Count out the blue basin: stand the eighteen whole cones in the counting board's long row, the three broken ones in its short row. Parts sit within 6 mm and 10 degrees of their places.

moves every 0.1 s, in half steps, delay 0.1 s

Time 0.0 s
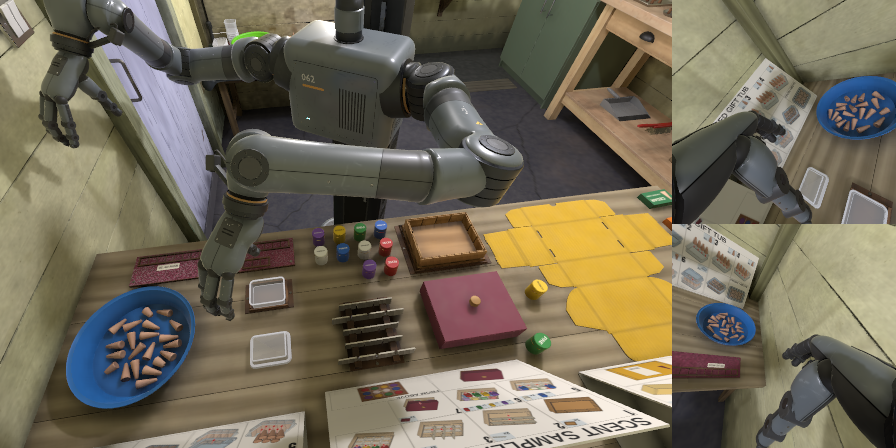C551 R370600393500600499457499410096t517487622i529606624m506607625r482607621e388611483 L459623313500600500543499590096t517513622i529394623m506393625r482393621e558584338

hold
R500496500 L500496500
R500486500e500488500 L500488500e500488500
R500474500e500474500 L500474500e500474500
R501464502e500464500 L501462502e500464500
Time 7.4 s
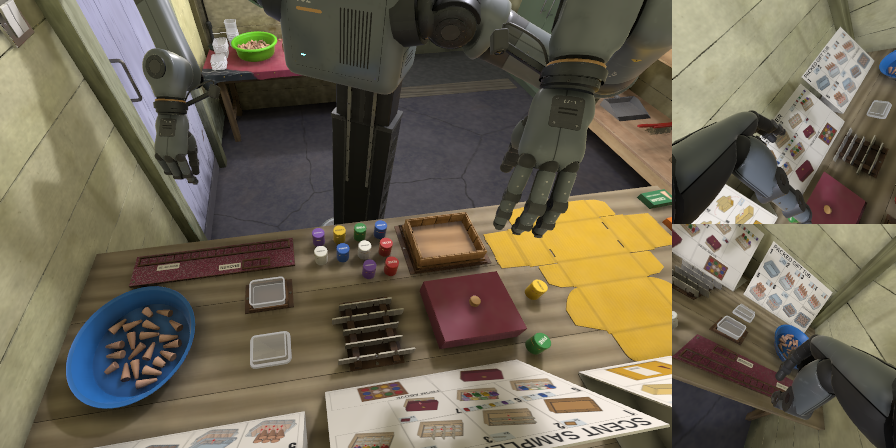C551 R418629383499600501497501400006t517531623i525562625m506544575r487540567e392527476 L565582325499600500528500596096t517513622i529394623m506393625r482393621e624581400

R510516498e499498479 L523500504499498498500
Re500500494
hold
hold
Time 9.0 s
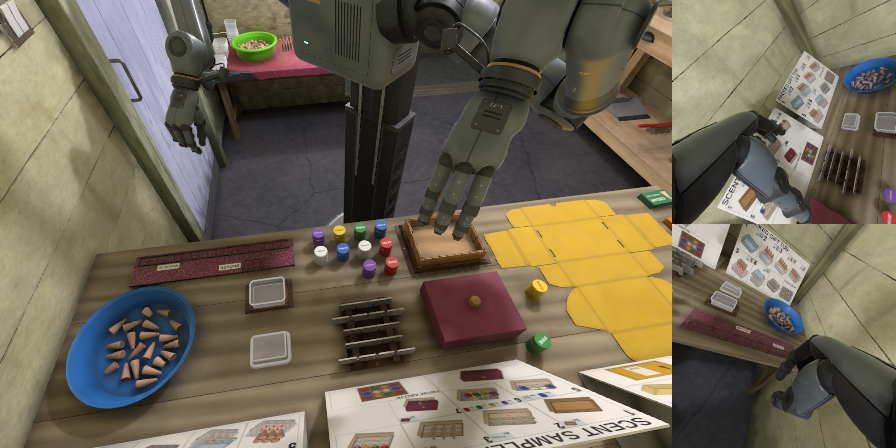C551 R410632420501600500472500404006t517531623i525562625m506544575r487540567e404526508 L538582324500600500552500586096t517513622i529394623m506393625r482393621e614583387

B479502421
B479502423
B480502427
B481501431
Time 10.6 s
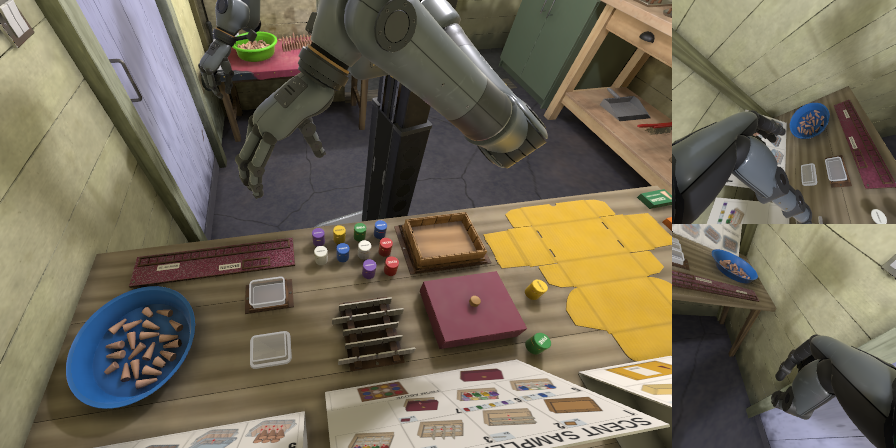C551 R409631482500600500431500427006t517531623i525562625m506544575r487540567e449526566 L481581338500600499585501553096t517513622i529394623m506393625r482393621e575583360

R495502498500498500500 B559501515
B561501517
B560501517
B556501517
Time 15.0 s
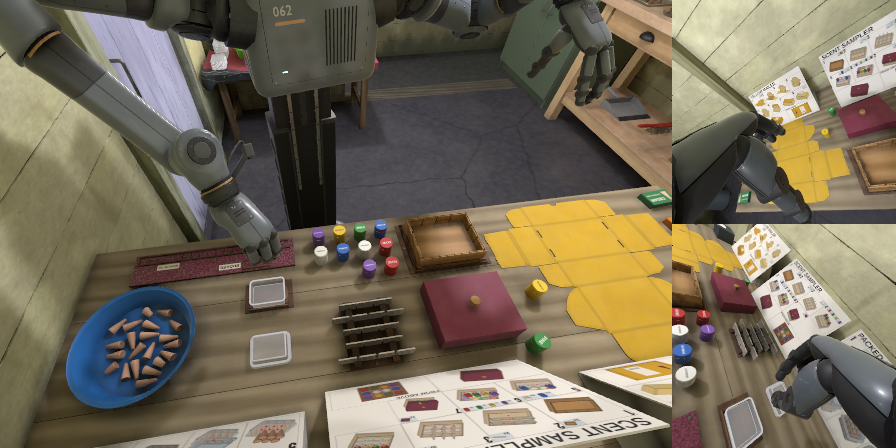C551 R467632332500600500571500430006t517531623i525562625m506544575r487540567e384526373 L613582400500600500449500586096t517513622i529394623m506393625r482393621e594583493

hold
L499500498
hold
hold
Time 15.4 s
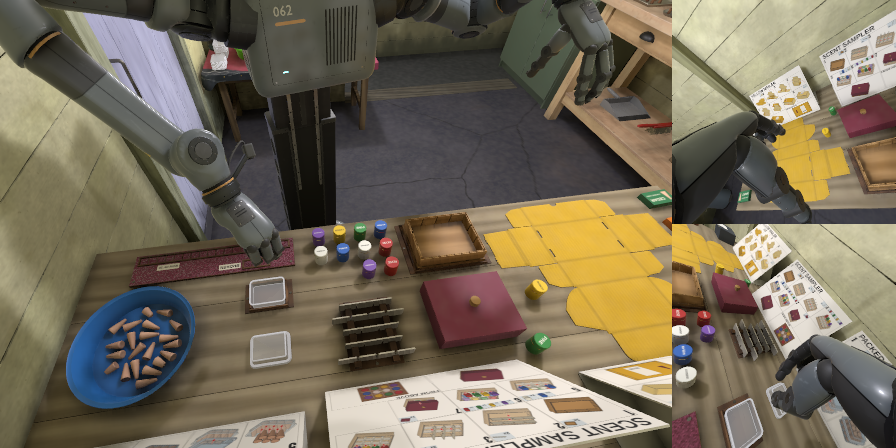C551 R467632332500600500572500430006t517531623i525562625m506544575r487540567e385526373 L613582400500600500449500586096t517513622i529394623m506393625r482393621e594583494

hold
hold
R496494491498502501500
R491482471491510499500
R485464444485520499500
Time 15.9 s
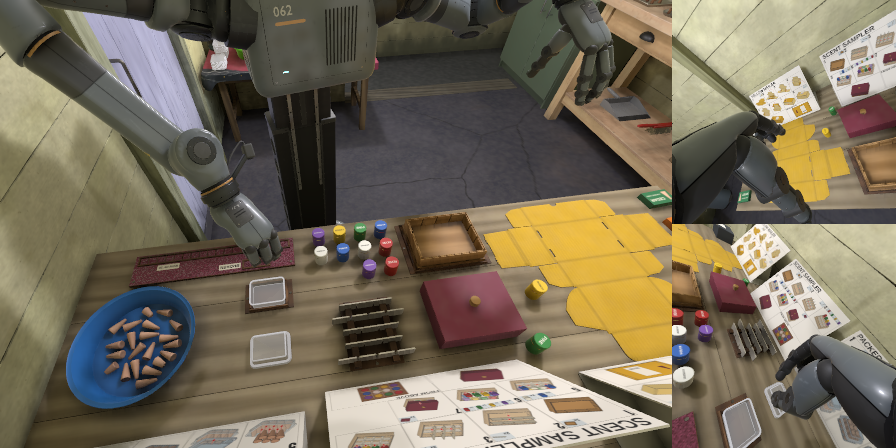C551 R467631330500600499570499429006t517531623i525562625m506544575r487540567e384526373 L613582400500600500449500586096t517513622i529394623m506393625r482393621e594583493

R473444418478532498500
R458424400473542497500
R442406393471550496500
R428392395470558494500
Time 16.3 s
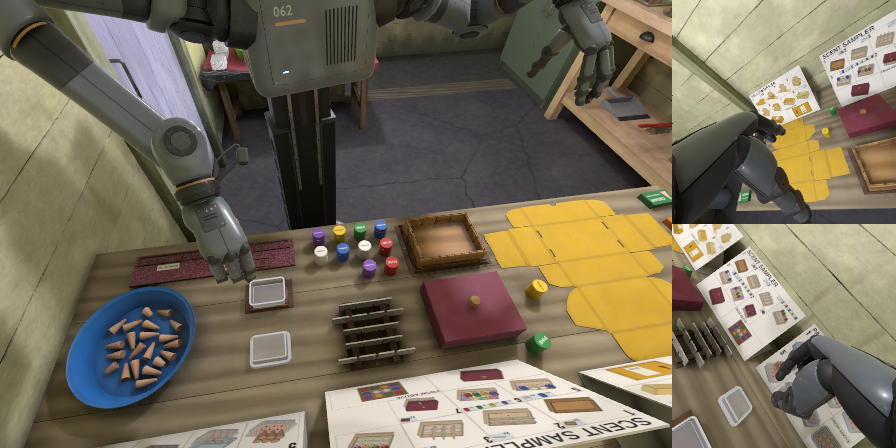C551 R459617311499598481549484414006t517531623i525562625m506544575r487540567e380527378 L613582400500600500449500586096t517513622i529394623m506393625r482393621e594583493

R413386407473564491500
R405388425481568488500e466544530
R401400448488568485500e472554523
R408416473496564484500e478562515
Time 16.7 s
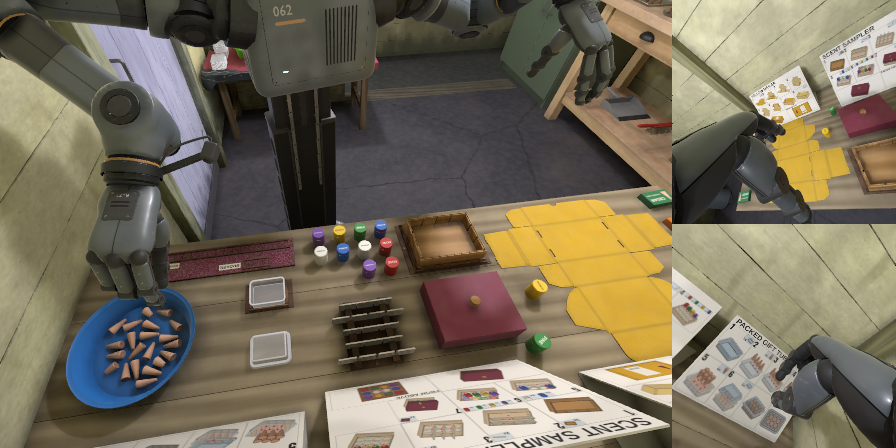C551 R440592292494594467502467406006t517531623i525562625m506544575r487540567e372535386 L613582400500600500449500586096t517513622i529394623m506393625r482393621e594583493

R419436494506560481500e485568506
R438452513514552480500e493568494
R458470525519542482500e501566485
R477482530521532483500e509560477
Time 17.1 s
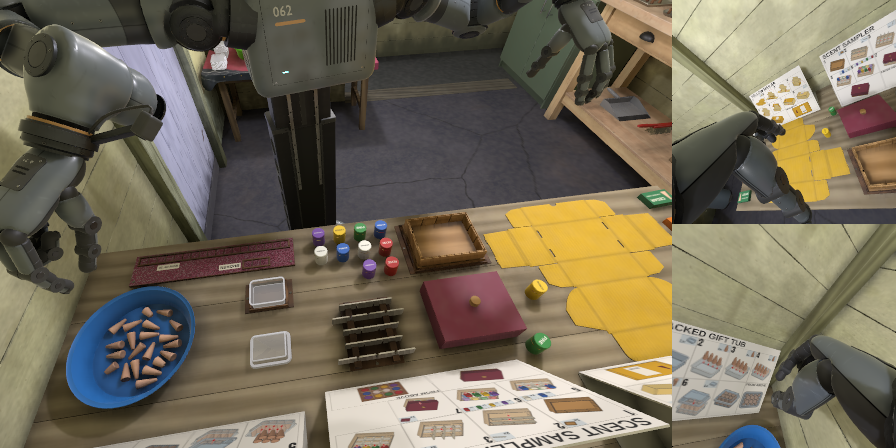C551 R424579292497597474459475412006t517531623i525562625m506544575r487540567e368551387 L613582400500600500449500586096t517513622i529394623m506393625r482393621e594583493

R491488533524524484500e513554473
R501490532523514487500e514542475
R506494528522508490500e516536475
R507496523516506492500e514526480
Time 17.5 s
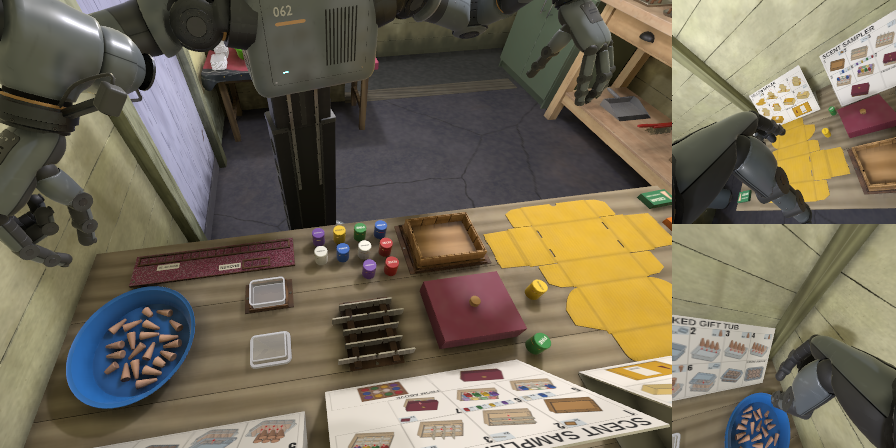C551 R423577299506599491444495417006t517531623i525562625m506544575r487540567e370563383 L613582400500600500449500586096t517513622i529394623m506393625r482393621e594583493

R505498513509502496500e508514488
R502498506e504506494
R501498502502500499500
hold
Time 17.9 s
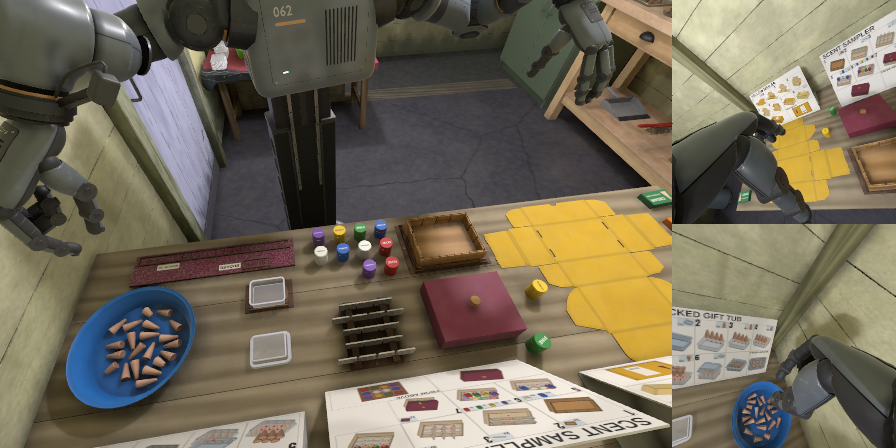C551 R424577302508600497442502418006t517531623i525562625m506544575r487540567e372567380 L613582400500600500449500586096t517513622i529394623m506393625r482393621e594583493

hold
R500504500
R500518500e493494511
R498538501e487486522
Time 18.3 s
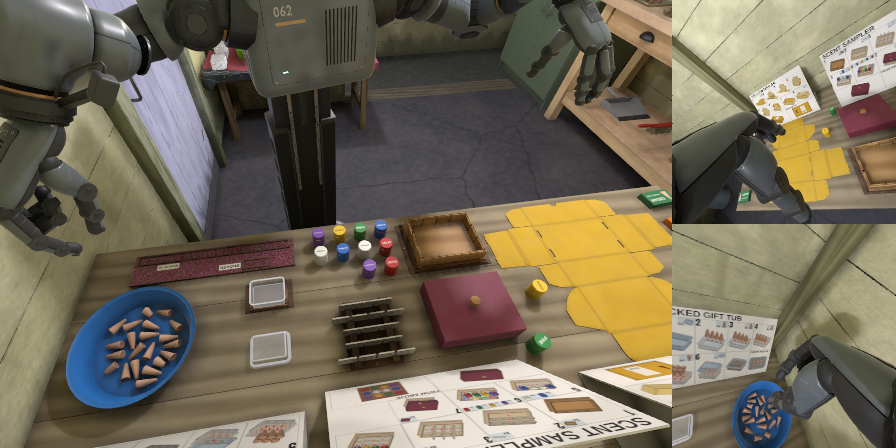C551 R424577302509600497442503418006t517531623i525562625m506544575r487540567e372567380 L613582400500600500449500586096t517513622i529394623m506393625r482393621e594583493

R498562501e490498523
R501582502e492518524
R502594499
R500600500
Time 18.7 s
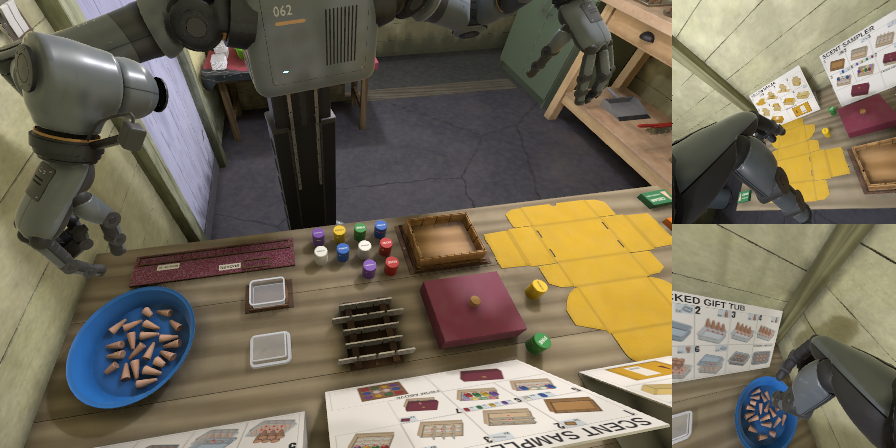C551 R424592302508600497442503418006t517531623i525562625m506544575r487540567e370568385 L613582400500600500449500586096t517513622i529394623m506393625r482393621e594583493

R500604500e501538521
R500604500499502498500
R498604501499504498500
R498604501499506498500
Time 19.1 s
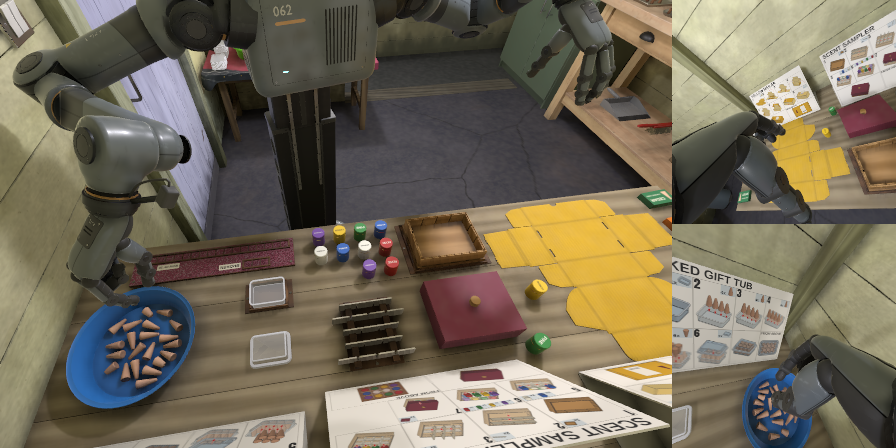C551 R423615302509600497442503419006t517531623i525562625m506544575r487540567e370575389 L613582400500600500449500586096t517513622i529394623m506393625r482393621e594583493

R496604500499508498500
R493604498499512498500
R489602500499520498500e517542504
R481598501497528497500e521546505
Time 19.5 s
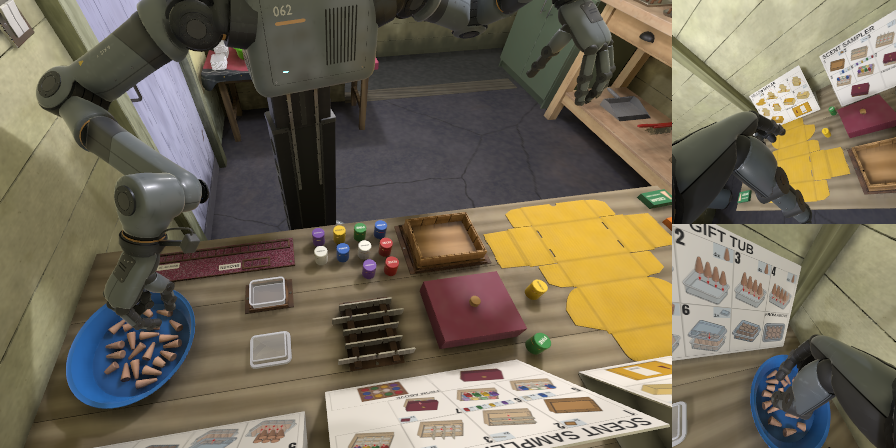C551 R422639302509600497435504424006t517531623i525562625m506544575r487540567e373584391 L613582400500600500449500586096t517513622i529394623m506393625r482393621e594583493

R468578499496546495500e526550505
R457550499495564493500e531550503
R452524499493574494500e533546498
R451508499494576496500e534542494
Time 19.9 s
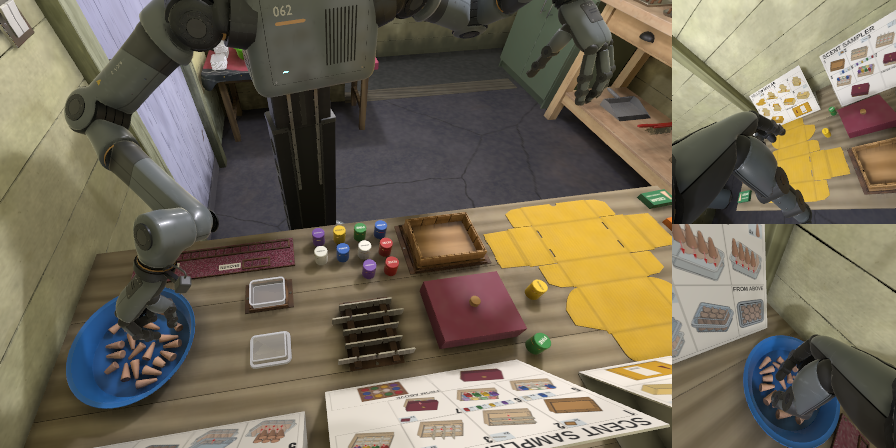C551 R414653302511599490411505454006t517531623i525562625m506544575r487540567e378594392 L613582400501600500449500586096t517513622i529394623m506393625r482393621e594583493

R452502497494576496500e534538489
R452502497493576498500e537536486
R456504497493570498500e537530484
R465510498494558500500
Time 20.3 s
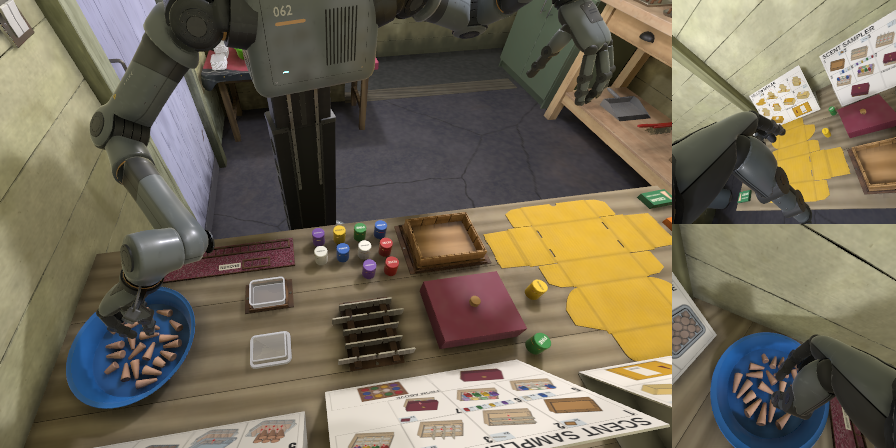C551 R403654301505598479401507510006t517531623i525562625m506544575r487540567e386603390 L613582400500600500449500586096t517513622i529394623m506393625r482393621e594583493

R476516498496540501500
R487518499496522501500
R494512500498510501500
hold
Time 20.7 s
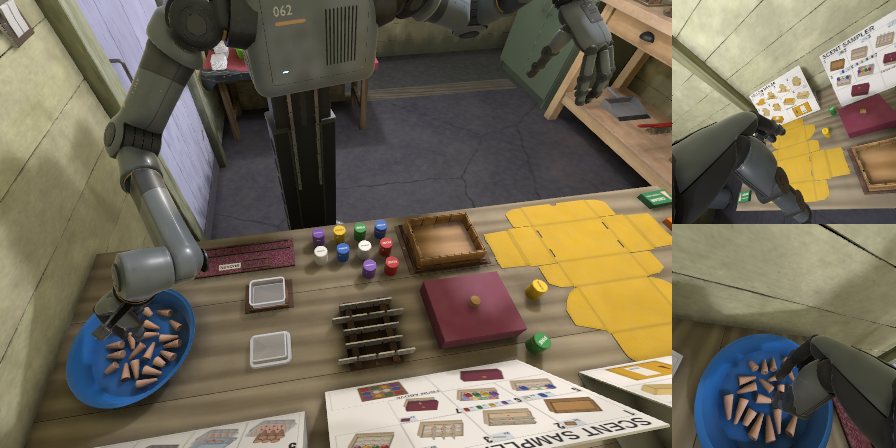C551 R398658301499597475407508535006t517531623i525562625m506544575r487540567e392607388 L613582400500600500449500586096t517513622i529394623m506393625r482393621e594583493

hold
hold
hold
R499514498
R499528498498500501500
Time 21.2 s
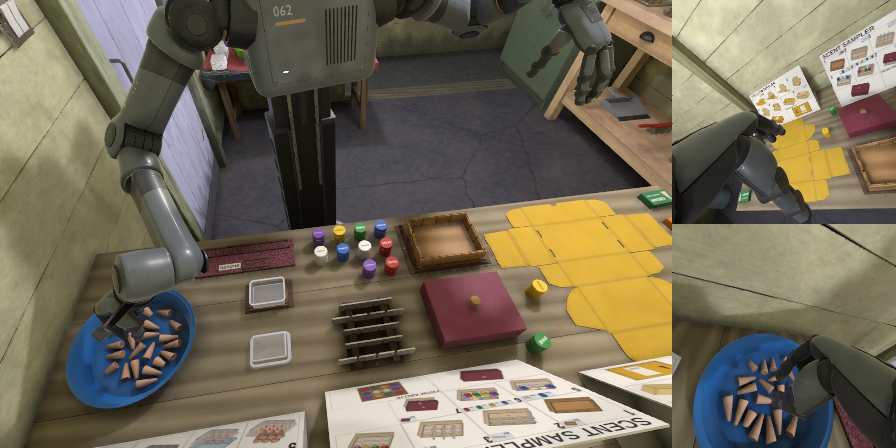C551 R398658301499597475407508536006t517531623i525562625m506544575r487540567e392607388 L613582400500600500449500586096t517513622i529394623m506393625r482393621e594583493

R501538497490500502500
R500544496481500505500
R500546496479500506500
R500546496481498505500e501506513
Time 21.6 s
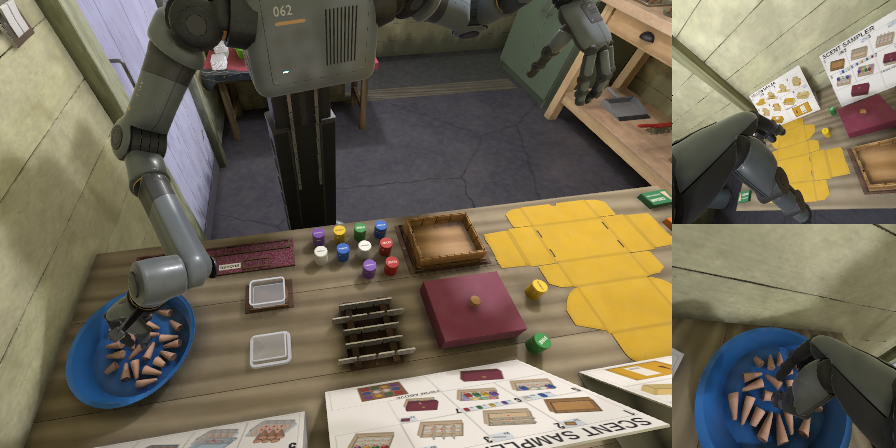C551 R398667299496594466407509535006t517531623i525562625m506544575r487540567e393609390 L613582400500600500449500586096t517513622i529394623m506393625r482393621e594583493

R499538498488498502500
R499526498
R500514500
hold
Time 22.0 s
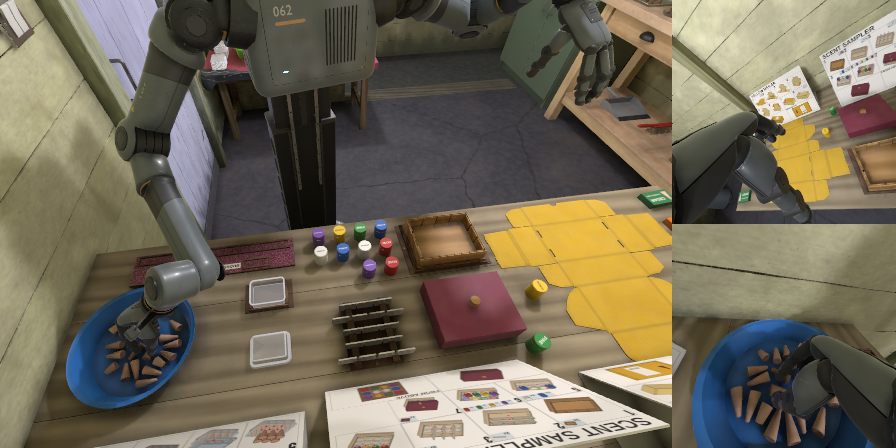C551 R398674299495591460406509533006t517531623i525562625m506544575r487540567e394610391 L613582400500600500449500586096t517513622i529394623m506393625r482393621e594583493

hold
hold
R500500500
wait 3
R500502500500502500500
R502506499
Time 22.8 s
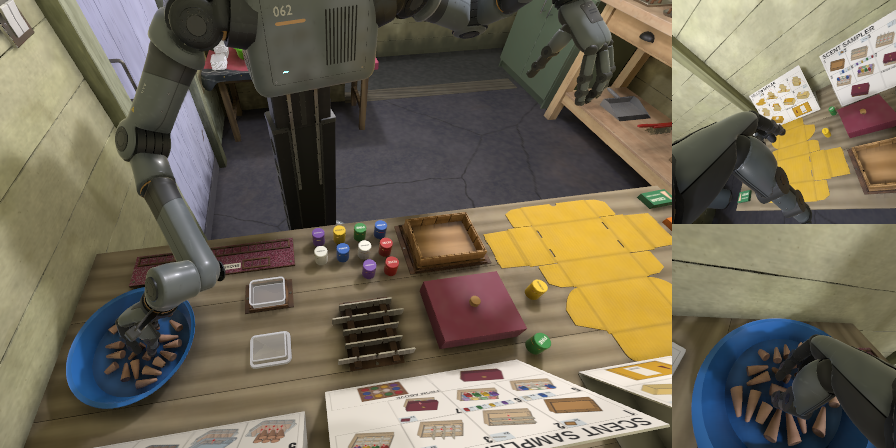C551 R398674299495591460406510533006t517531623i525562625m506544575r487540567e394610391 L613582400500600500449500586096t517513622i529394623m506393625r482393621e594583493

R502508499498502501500
R502510499
R500510500500500500500
R500510500
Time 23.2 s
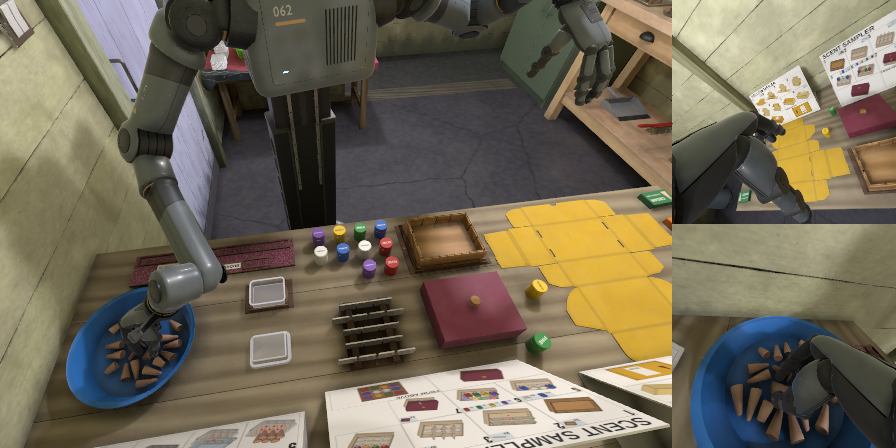C551 R398676298494591459407509534006t517531623i525562625m506544575r487540567e395611391 L613582400500600500449500586096t517513622i529394623m506393625r482393621e594583493

R500512500
R500512500
R501512502
R500500500
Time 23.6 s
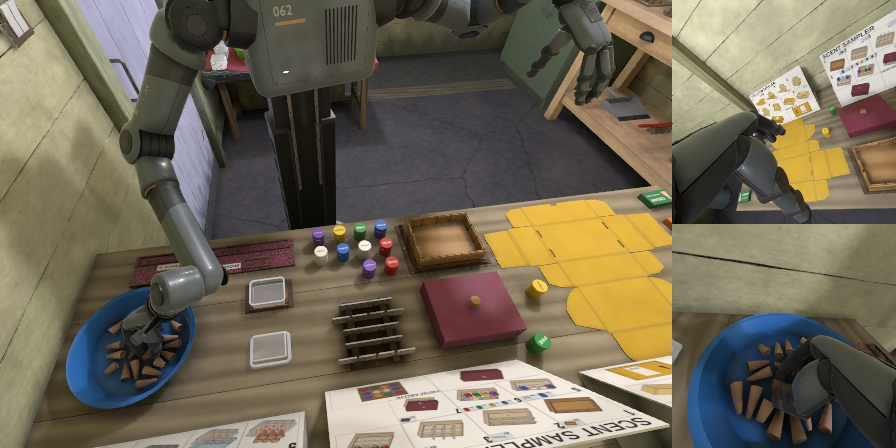C551 R398678298494591459407509534006t517531623i525562624m506544575r487540567e396612391 L613582400500600500449500586096t517513622i529394623m506393625r482393621e594583493

hold
hold
R500500500
hold
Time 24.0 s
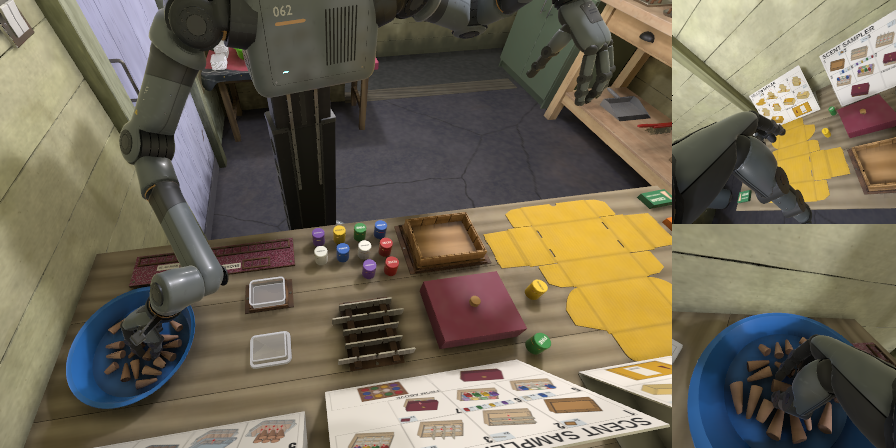C551 R398678298494591459407509534006t517531623i525562625m506544575r487540567e396612391 L613582400500600500449500586096t517513622i529394623m506393625r482393621e594583493

hold
Rt500502500i500499500
Rt500504500i500496500
Rt500504500
Rt500504500i500496500
Rt500502499i500498499
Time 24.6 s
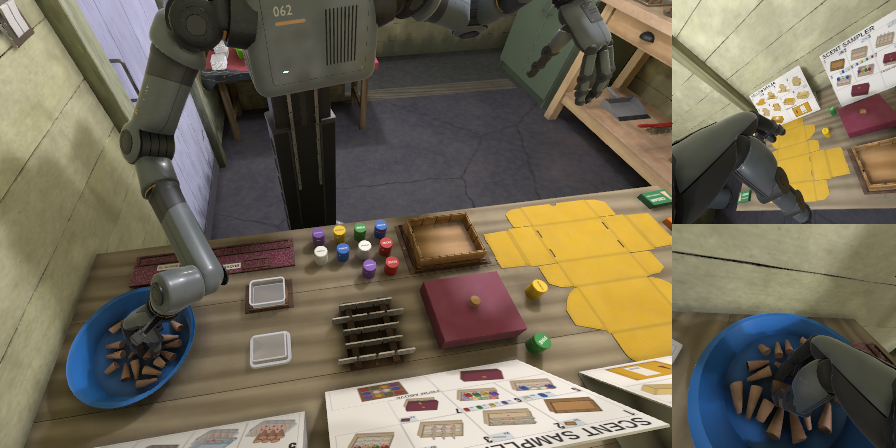C551 R398678298494591459407509534002t517533624i525560625m506544575r487540567e396612391 L613582400500600500449500586096t517513622i529394623m506393625r482393621e594583493

R500500500m500500498r500500498
hold
Ri500498500m500500497r500500497
hold
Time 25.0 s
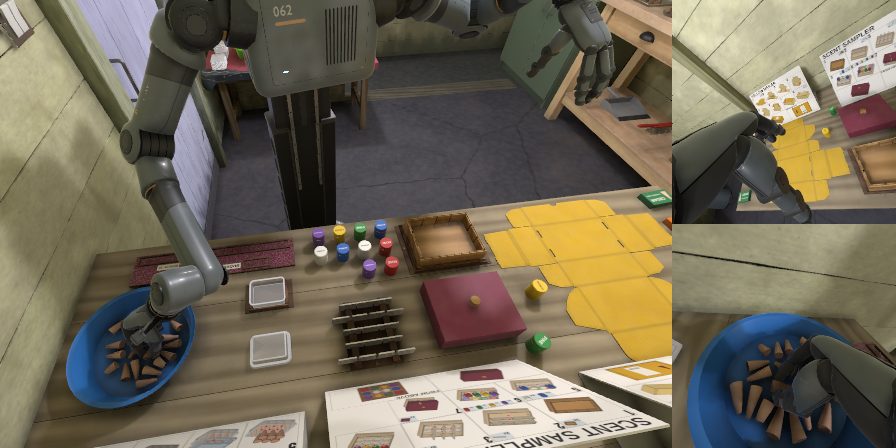C551 R398678299494591459407509534002t517533623i525560624m506544573r487540565e396612391 L613582400500600500449500586096t517513622i529394623m506393625r482393621e594583493

hold
hold
R500496500i500498499
R500494500
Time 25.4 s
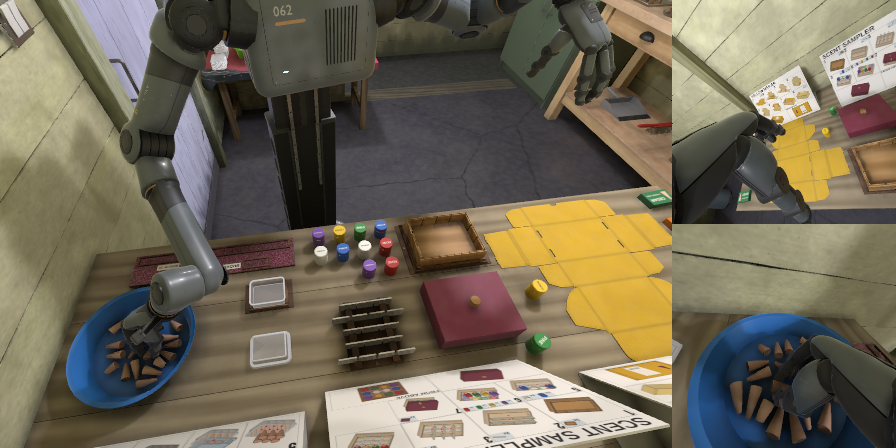C551 R398678299494591459407509534002t517533623i525560625m506544571r487540563e396612391 L613582400500600500449500586096t517513622i529394623m506393625r482393621e594583493

R498490501
R500488500t501502500
R500492500
hold
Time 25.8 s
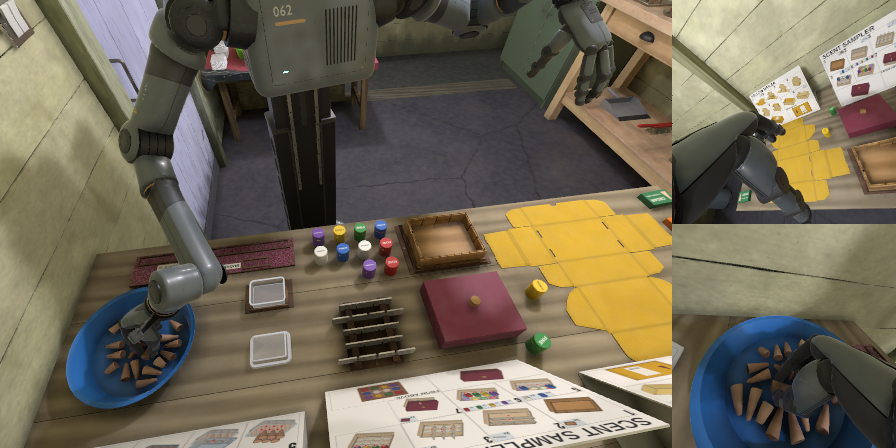C551 R398676299494591459407509534002t517533623i525559625m506544571r487540563e395611391 L613582400500600500449500586096t517513622i529394623m506393625r482393621e594583493

hold
hold
hold
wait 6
R502508499
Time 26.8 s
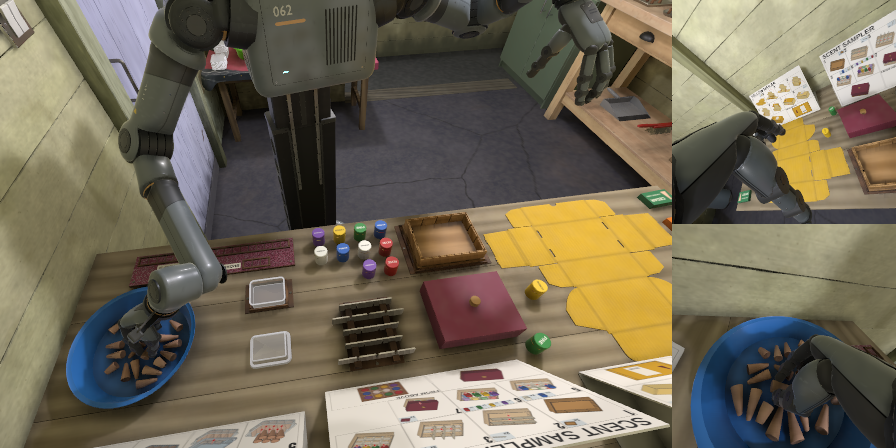C551 R398676299494591459407509534002t517533623i525559625m506544571r487540563e395611391 L613582400500600500449500586096t517513622i529394623m506393625r482393621e594583493

R502514499500498500500
R500510500
hold
hold
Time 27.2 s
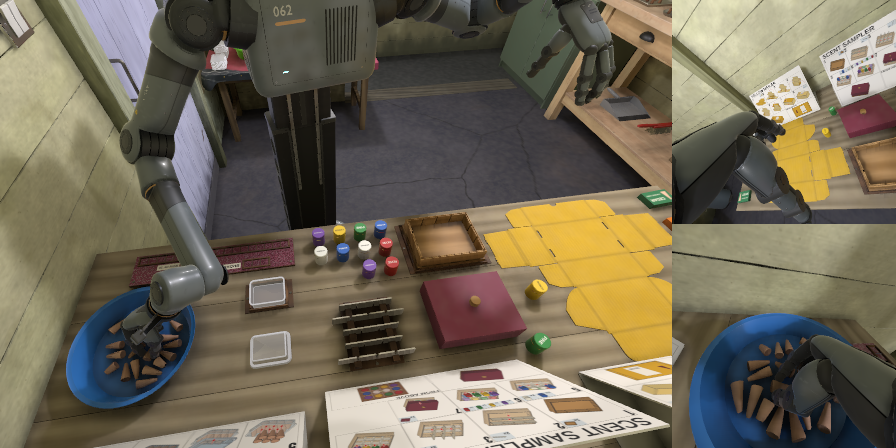C551 R399678298495591459406509534002t517533623i525559625m506544571r487540563e396612391 L613582400500600500449500586096t517513622i529394623m506393625r482393621e594583493

Rt500502500
Rt500501500i500499500
Rt500499500i500501500
Rt500498500i500502500
Rt500498500i500502500
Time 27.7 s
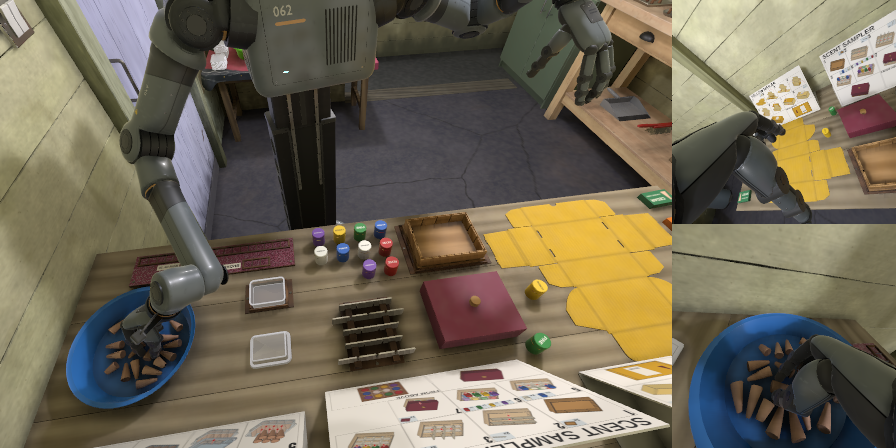C551 R399678298495591459406509534003t517533624i525560625m506544571r487540563e396612391 L613582400500600500449500586096t517513622i529394623m506393625r482393621e594583493

Rt500497500i500503500
Rt500497500m500500502r500500502
Ri500502500m500500503
Rr500500503
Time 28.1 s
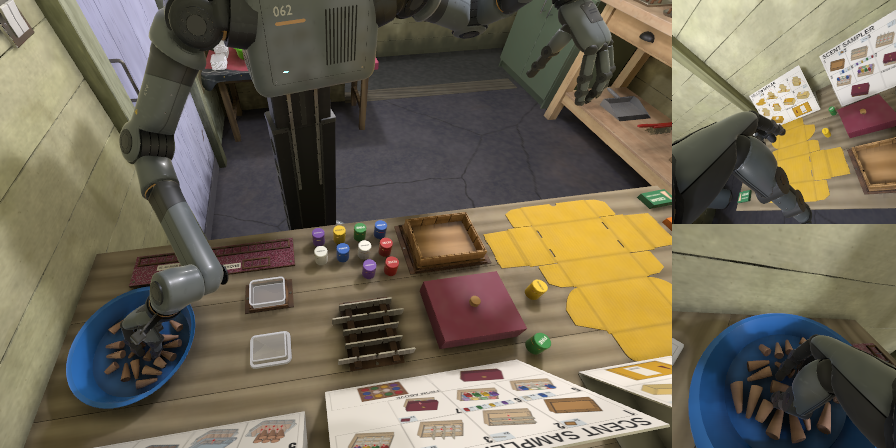C551 R399678298495591459406509534007t517530624i525563625m506544572r487540564e396612391 L613582400500600500449500586096t517513622i529394623m506393625r482393621e594583493

Ri500501500
Rm500500501
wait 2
R500498500
R500492500
R500474500
